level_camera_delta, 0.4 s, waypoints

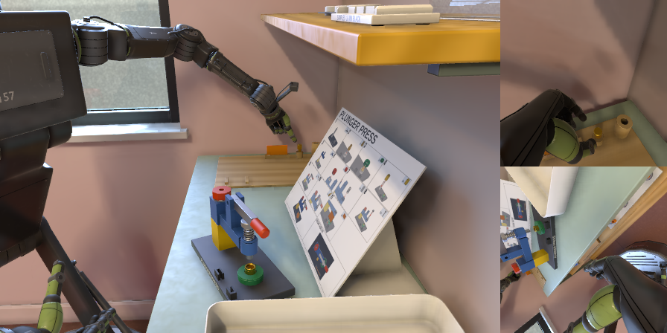R -269 402 497, 6 -17 98, 44 89 13, 96, tips 15 -12 123, 21 106 124, 4 106 125, -13 107 122, -28 104 102. L 138 416 1322, 50 87 1, 4 -1 -100, 19, tips 15 -23 124, 15 -71 125, 6 -43 74, -10 -40 66, -22 -39 59. Base. Camera 504, -1 37 93, 100 3 0

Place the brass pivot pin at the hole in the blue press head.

R500500500500500500500 L521532501501500499501t500500500i500500500m500500500r500500499l500500500 B500500500
